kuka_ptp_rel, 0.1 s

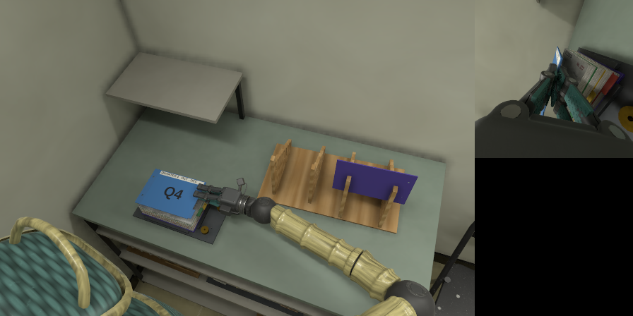R joints 58 34 92 106 -15 -18 -17, 614 194 109, -1 100 -4, 0 -4 -100, 2. Torso joints 710. Base. Camera 91 -293 1213, 51 31 -80, 39 -92 -11

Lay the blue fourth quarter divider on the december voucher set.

PTP_REL {A1 -0.18, A2 -0.06, A3 0.08, A4 -0.32, A5 0.00, A6 -0.26, A7 -0.15}
GRIP(0.0)
